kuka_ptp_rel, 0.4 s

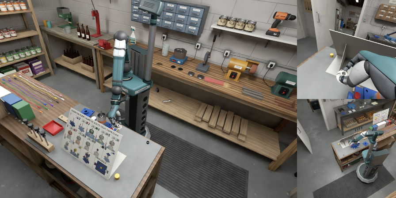R joints -43 23 128 -17 42, 423 383 189, -9 47 -88, 98 19 0, 8, tips 15 30 124, 16 62 125, 7 45 63. Torso joints 675. Base. Camera 857 1003 1008, -60 -52 -61, -70 70 9

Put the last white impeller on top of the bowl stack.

PTP_REL {A1 8.20, A2 -12.85, A3 6.82, A4 5.93, A5 0.08}
GRIP(0.0)
